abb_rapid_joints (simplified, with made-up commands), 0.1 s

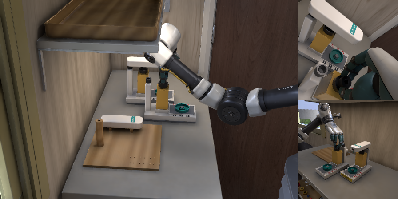R joints 59 17 69 -29 -112 60, 564 -466 163, 0 0 -100, 5 -100 0, 17, tips 14 29 124, 24 61 125, 6 61 125, -10 41 57, -21 41 52. Torso joints 296. Base. Camera 407 745 715, 15 -87 -47, -98 -18 2
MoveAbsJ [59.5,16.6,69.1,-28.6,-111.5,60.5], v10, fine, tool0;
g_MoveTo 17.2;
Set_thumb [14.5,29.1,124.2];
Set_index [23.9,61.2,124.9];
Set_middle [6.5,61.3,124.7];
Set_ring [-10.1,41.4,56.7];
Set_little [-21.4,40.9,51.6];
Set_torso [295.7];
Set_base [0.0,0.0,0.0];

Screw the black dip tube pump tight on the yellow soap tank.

MoveAbsJ [55.7,19.2,77.5,-20.2,-108.7,48.0], v400, fine, tool0;
g_MoveTo 21.7;
Set_thumb [14.0,26.1,124.3];
Set_index [23.9,64.3,124.9];
Set_middle [6.5,64.9,124.7];
Set_ring [-9.9,41.3,56.6];
Set_little [-20.7,40.5,51.9];
Set_base [0.0,-0.1,0.0];
